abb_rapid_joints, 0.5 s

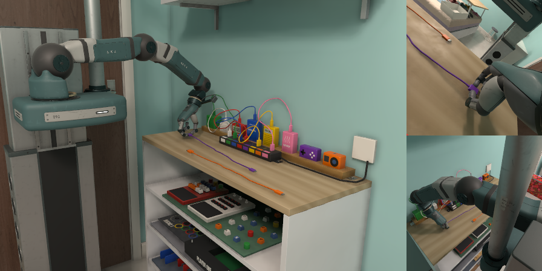R joints -101 76 46 91 -167, -28 547 12, 12 7 -99, 2 -100 -7, 4, tips 18 33 106, 18 60 108, 7 45 63. Torso joints 712. Base. Camera 1176 -270 376, -78 58 -24, 59 80 1
MoveAbsJ [-101.4,75.8,46.5,91.3,-167.3], vmax, fine, tool0;
g_MoveTo 4.2;
Set_thumb [17.8,33.1,105.8];
Set_index [18.1,60.1,107.9];
Set_middle [6.6,44.5,62.8];
Set_torso [712.2];
Set_base [0.0,0.0,0.0];

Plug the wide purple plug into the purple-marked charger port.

MoveAbsJ [-102.0,67.6,58.4,80.3,-150.1], vmax, fine, tool0;
g_MoveTo 0.0;
Set_thumb [18.0,39.5,102.6];
Set_index [19.2,52.9,104.4];
Set_middle [6.6,44.6,62.7];
Set_base [-0.1,0.0,0.0];
